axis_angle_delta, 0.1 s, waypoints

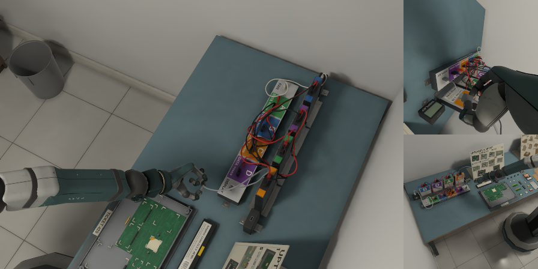R 724 -316 182, 26 -72 -64, 90 42 -11, 4, tips 19 33 107, 18 59 109, 6 45 63. Base. Camera 473 -692 1431, 26 36 -89, 71 -70 -7

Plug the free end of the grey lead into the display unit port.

position: 3.4 -6.6 -2.5; rotation: -0.52 -0.83 -0.22 11.4; gripper: 0.0; thumb: 0.0 0.7 -0.3; index: 0.1 -0.6 -0.3; middle: 0.0 0.0 0.0
base: 0.0 0.0 0.0
